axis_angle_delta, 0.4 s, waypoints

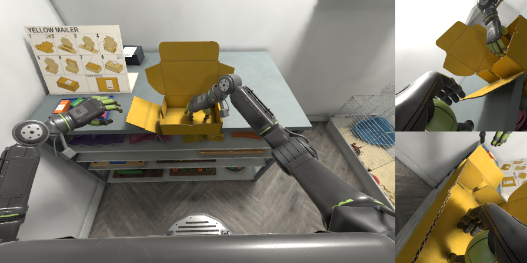R 547 -13 18, 15 -1 -99, 6 100 0, 46, tips 15 16 124, 21 77 125, 4 77 125, -12 78 122, -28 80 109. L 489 306 106, 57 -24 -79, -49 67 -56, 41, tips 14 -19 124, 21 -75 125, 4 -75 125, -13 -76 122, -27 -78 109. Base. Head -1 54. Camera 93 -1 536, 59 -1 -81, -2 -100 0

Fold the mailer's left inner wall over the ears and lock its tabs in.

right position: -0.2 0.0 -1.5; rotation: -0.97 0.23 0.02 1.4; gripper: 5.2; thumb: 0.0 0.0 0.0; index: 0.2 1.1 0.1; middle: 0.0 0.0 0.0; ring: 0.0 0.0 0.0; little: 0.0 0.0 0.0
left position: 0.7 0.0 -5.3; rotation: 0.75 -0.35 -0.56 4.3; gripper: 4.2; thumb: 0.0 0.0 0.0; index: 0.0 0.0 0.0; middle: 0.0 0.0 0.0; ring: 0.0 0.0 0.0; little: 0.0 0.0 0.0
base: 0.0 0.0 0.0
